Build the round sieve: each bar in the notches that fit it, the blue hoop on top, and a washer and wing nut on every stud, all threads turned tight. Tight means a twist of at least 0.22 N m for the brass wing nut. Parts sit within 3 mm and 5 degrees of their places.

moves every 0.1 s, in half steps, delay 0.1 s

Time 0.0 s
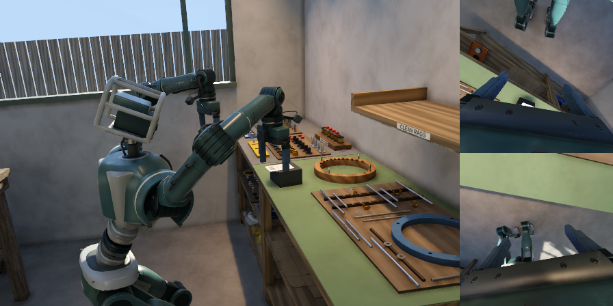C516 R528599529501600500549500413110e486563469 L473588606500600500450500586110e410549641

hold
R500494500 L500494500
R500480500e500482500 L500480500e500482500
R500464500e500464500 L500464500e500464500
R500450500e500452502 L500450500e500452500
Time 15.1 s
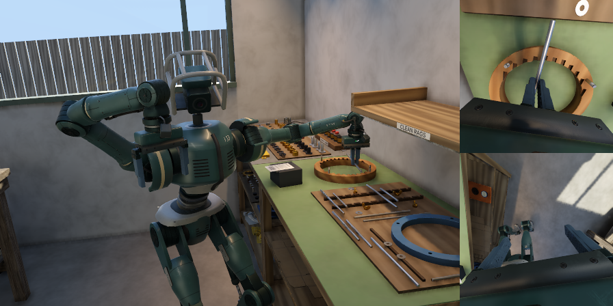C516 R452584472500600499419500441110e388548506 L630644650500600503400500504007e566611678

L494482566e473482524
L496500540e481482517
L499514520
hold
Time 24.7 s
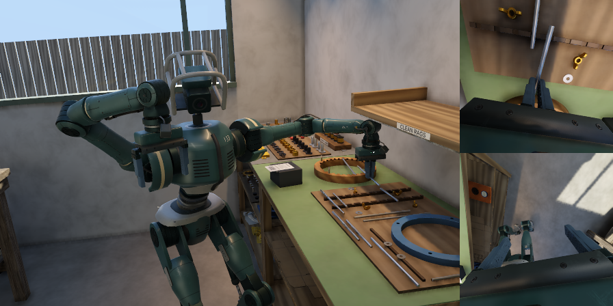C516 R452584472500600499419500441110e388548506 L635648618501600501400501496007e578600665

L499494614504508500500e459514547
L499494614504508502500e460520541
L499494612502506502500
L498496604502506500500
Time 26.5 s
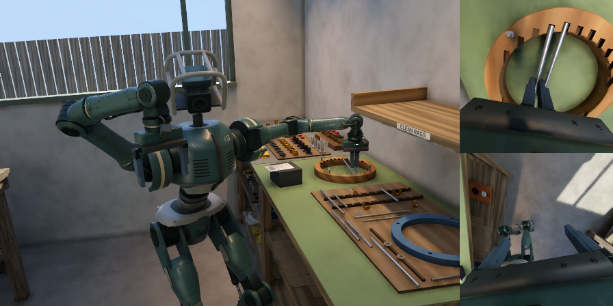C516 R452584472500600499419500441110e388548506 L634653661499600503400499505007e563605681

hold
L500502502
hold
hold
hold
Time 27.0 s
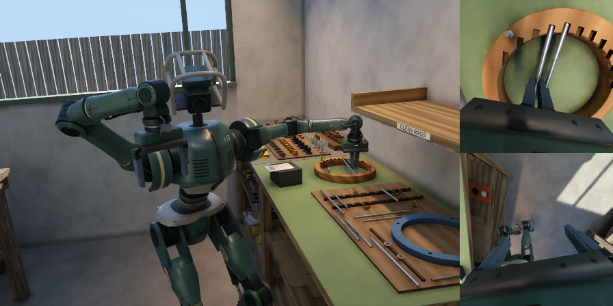C516 R452584472500600499419500441110e388548506 L634654661499600499400499505007e562605681

hold
hold
L500502500
hold
hold
L500502502500500500510
L500502502500500500505
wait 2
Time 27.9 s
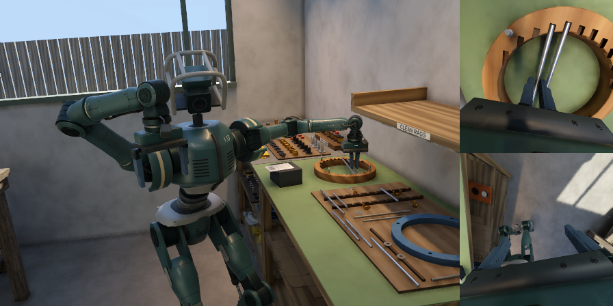C516 R452584472500600499419500441110e388548506 L634654662499600499400499505012e562605681

L500500498
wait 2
L500500500
hold
L500492500
L500476500
L495468488
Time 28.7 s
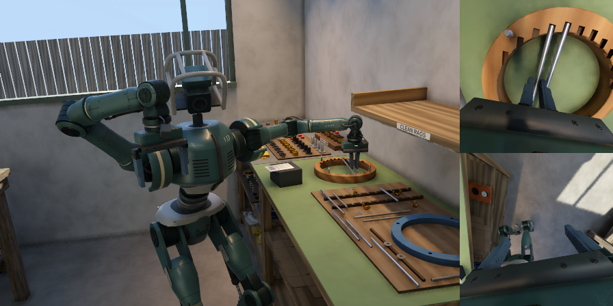C516 R452584472500600499419500441110e388548506 L634654661499600499400499505012e562605681

L488474469500498500500e502504498
L478486443e502508498
L469496418500496500500e506504496
L462500402500496500510e508502494
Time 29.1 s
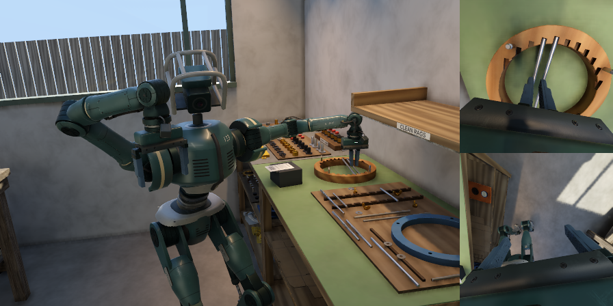C516 R452584472500600499419500441110e388548506 L631649655500600499400500504012e562605681

L457500394500496500500
L457500392500496500500
L457502390500496502500
L459502390498496502500
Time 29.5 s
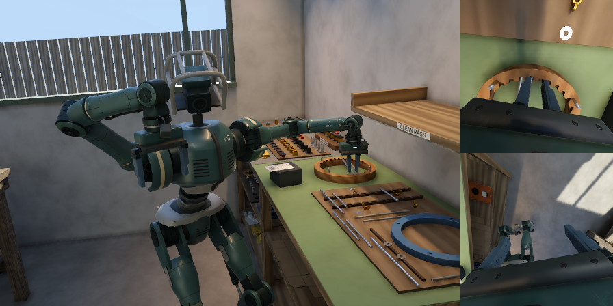C516 R452584472500600499419500441110e388548506 L623649634500600500400500501022e565605679

L459502392498496500500
L457502392498494500500
L457502392
L459500392500496500500
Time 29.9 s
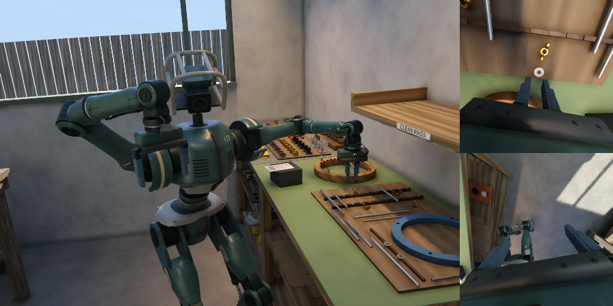C516 R452584472500600499419500441110e388548506 L615649612500600500400500498022e572602672

L457500394500496500500
L457502392498496502500
L457502392498496502500
Re500500500 L459502394500496500500e537478418
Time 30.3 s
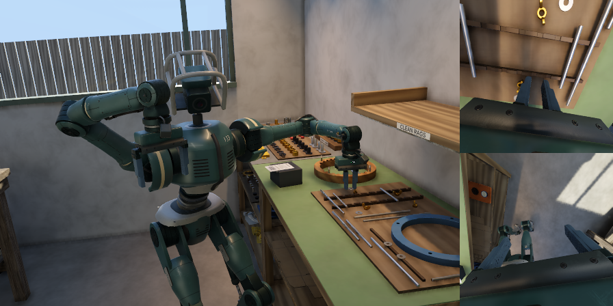C516 R452584472500600499419500441110e388548506 L607649589500600500400500495022e581599659

L457500392500496500500
L459500394500496500500
L457502392498496500500
L459502392498496500500
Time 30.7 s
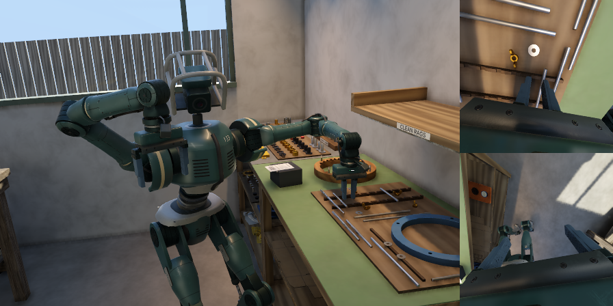C516 R452584472500600499419500441110e388548507 L599649567500600501400500492022e589595641

L457500392500494500500
L459502396
L462502406498496500500e494486406
L469502424e491488424
